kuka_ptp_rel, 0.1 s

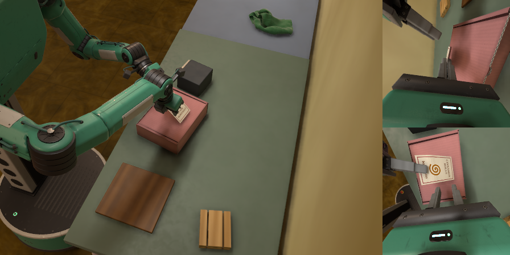R joints 89 10 -101 83 -88 59 -5, 607 117 161, 7 34 -94, 98 -20 0, 29. L joints -1 24 -9 125 32 -52 91, 566 191 138, 80 -44 -41, -41 9 -91, 0. Torso joints 697. Base. Camera 886 -640 1113, -15 59 -79, 95 31 4

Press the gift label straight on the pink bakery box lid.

R: PTP_REL {A1 -0.11, A2 -0.27, A3 -0.02, A4 -0.30, A5 -0.04, A6 -0.04, A7 -0.02}
L: PTP_REL {A1 -0.74, A2 0.01, A3 -0.07, A4 -0.36, A5 0.00, A6 0.99, A7 -0.43}
L: GRIP(3.7)
